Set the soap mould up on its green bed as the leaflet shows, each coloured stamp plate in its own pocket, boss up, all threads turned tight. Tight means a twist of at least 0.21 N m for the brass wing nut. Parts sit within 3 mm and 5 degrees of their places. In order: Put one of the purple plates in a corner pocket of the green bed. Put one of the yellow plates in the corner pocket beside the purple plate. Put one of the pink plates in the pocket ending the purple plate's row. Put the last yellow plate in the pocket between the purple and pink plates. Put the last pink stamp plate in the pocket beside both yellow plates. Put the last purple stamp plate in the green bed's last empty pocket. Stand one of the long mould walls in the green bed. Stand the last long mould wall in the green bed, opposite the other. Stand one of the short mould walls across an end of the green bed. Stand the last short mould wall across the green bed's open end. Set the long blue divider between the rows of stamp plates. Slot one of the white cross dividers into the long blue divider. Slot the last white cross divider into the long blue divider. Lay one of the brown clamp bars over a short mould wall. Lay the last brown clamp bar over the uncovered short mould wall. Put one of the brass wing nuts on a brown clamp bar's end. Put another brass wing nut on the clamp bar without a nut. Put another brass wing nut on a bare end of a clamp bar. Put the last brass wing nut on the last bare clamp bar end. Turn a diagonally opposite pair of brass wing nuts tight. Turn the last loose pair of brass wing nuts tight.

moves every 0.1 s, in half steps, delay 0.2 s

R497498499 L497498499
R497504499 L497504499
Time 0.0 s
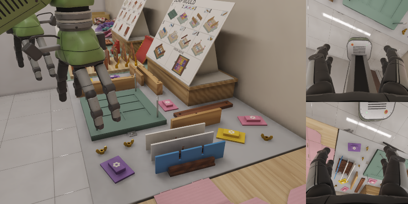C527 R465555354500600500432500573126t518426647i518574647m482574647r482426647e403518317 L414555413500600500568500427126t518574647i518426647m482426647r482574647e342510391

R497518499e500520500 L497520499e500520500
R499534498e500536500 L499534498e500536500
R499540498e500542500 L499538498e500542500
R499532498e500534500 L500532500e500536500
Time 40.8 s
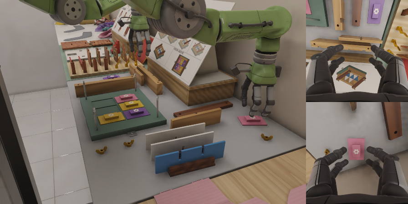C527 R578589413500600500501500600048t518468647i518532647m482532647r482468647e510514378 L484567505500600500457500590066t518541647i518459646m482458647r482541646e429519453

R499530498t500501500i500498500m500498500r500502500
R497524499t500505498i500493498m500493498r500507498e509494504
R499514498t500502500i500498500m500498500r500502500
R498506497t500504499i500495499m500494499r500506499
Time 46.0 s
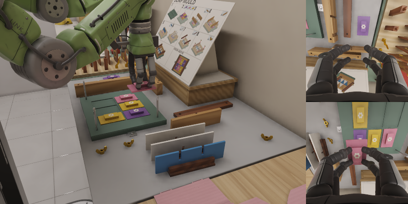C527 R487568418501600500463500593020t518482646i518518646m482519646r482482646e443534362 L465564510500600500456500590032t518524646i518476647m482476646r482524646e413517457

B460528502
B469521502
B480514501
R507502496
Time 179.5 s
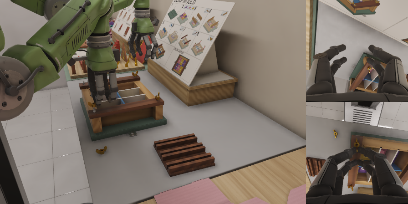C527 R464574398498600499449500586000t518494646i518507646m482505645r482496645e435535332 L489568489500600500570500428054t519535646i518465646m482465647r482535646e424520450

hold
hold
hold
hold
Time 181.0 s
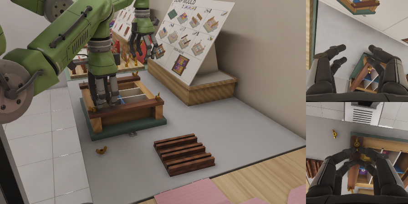C527 R464576398498600499449500586004t518490646i518510646m482509645r482492645e435536332 L489568489500600500570500428054t519535646i518465646m482465647r482535646e424520450

R497464499r500497500
R499478498
R499498498m500501500
R499510498
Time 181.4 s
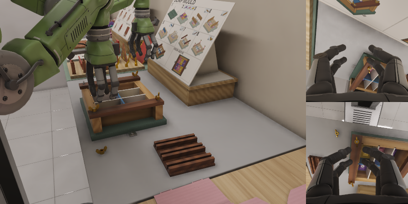C527 R464568398498600499449500586025t518480647i518521646m482520647r482480647e436532333 L489568489500600500570500428054t519535646i518465646m482465647r482535646e424520450

R498510501
hold
hold
hold
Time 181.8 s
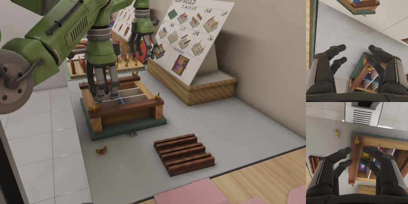C527 R464569398498600499449500586026t518480647i518521646m482521647r482479646e436533333 L489568489500600500570500428054t519535646i518465646m482465647r482535646e424520450

B497501500
B488504500
R496498498 B475508499
B461512498
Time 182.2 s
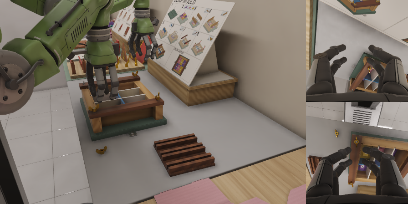C527 R463569398497600499449500586026t518480647i518521646m482521647r482479646e435533333 L488568489500600500570500428054t519535646i518465646m482465647r482535646e424520450

B451516498
R487498498499500498500 B444518499
B441519499
B441519498
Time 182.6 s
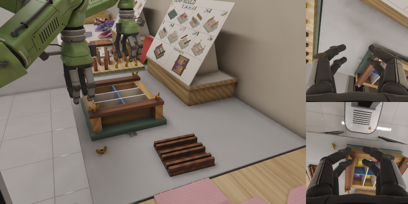C527 R445569396497600499449500586026t518479647i518521646m482521647r482479646e419533331 L470568487500600500570500428054t519535646i518465646m482465647r482535646e408520449

B445518498
R505500502 B452515498
B462512499
B474508499
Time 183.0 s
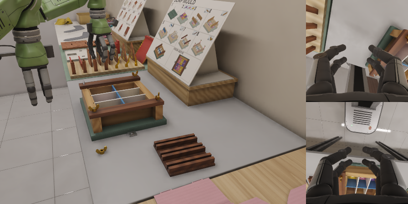C527 R422569395498600498449500586026t518480647i518521646m482521647r482479646e393533330 L447567485500600500569500428054t519535646i518465646m482465647r482535646e383520447

B488504500
hold
hold
hold
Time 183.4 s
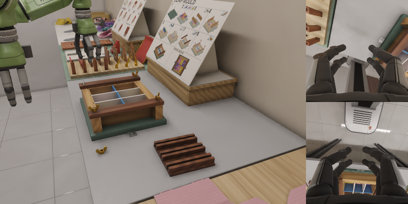C527 R408569393498600498450500586026t518480647i518521646m482521647r482479646e381533329 L434567484501600500569499428054t519535646i518465646m482465647r482535646e371520446

hold
hold
hold
hold
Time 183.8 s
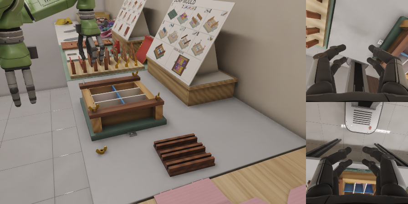C527 R411569394497600498450500586026t518480647i518521646m482521647r482479646e381533329 L437568484499600500569500428054t519535646i518465646m482465647r482535646e371520446

hold
hold
R510492506t500505500i500497500m500495500r500504500 L495492512500498500500t499496500i500504500m500505500r500496500
R522482510i500496500r500505500 L488484528500494500500t499491500i500510500m500510500r500490500
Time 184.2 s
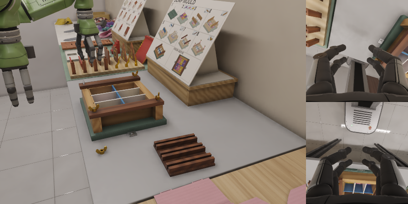C527 R410569394498600498450500586026t518480647i518521646m482521647r482479646e381532329 L436568484500600500569500428054t519535646i518465646m482465647r482535646e371520446

R542484522 L479490551500488500500t500489500i500512500m500512500r500488500
R565490530501498497500i500499500r500501500 L473500566500484500500t500489500i500512500m500512500r500488500
R590494534501496497500i500498500r500501500 L477506561500486500500t500489500i500511500m500512500r500488500
R608496528 L485508543502490499500t500499500i500502500m500503499r500497500
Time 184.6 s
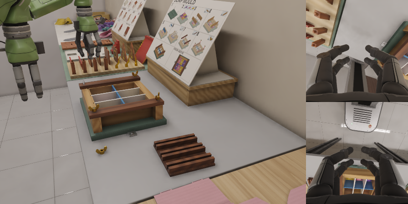C527 R417567397497600498449500586017t518484647i518518646m482516647r482484646e383530334 L433566492500600499573500432035t518526646i518475646m482475647r482526646e371519448

R617498512502498499500 L493506520t500492497i500513496m500514495r500487496
R617498491502496496500 L498504504t500497500i500504500m500504500r500497500
R612498466 L496500498501500502500m500502501r500497501
R603500446 Lt500499502
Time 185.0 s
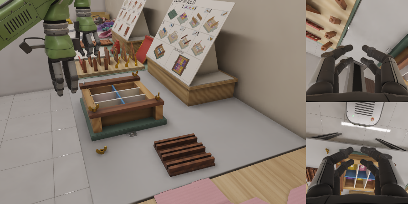C527 R440567402497600499448500585016t518484647i518516646m482516647r482484646e391529348 L430568500500600500577500437015t518517645i518485645m482487644r482515645e371519452

R591510425501498497500 Lt500496498i500508497m500508497r500492497
R578522414500496496500 Lt500487495i500520492m500519492r500480492
R560544415 Lt500500501i500499501m500498501r500501501
R545562426500498496500
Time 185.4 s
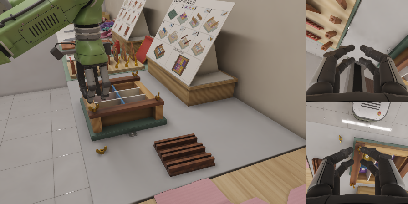C527 R461568391498600500446499584016t518484647i518516646m482516647r482484646e400529352 L430568500500600500577500437007t518513645i518489645m482490645r482511645e371519452

R529570447
R515566466 Lr500504501
R505550484
R499530494
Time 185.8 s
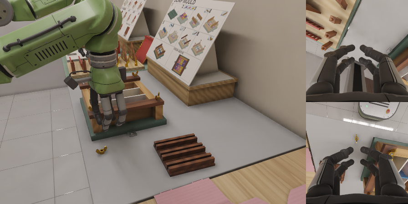C527 R471581377499600500445499583016t518484647i518516646m482516647r482484646e402533349 L430568500500600500577500437011t518514647i518487646m482486646r482513647e371519452

R497514499
hold
hold
hold
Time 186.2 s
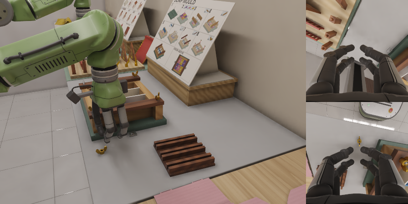C527 R471587376500600500445500583016t518484647i518516646m482516647r482484646e400535348 L430568500500600500577500437012t518514647i518486647m482486647r482514647e371519452

hold
R496508505
R494518510
R496518509
R498514504
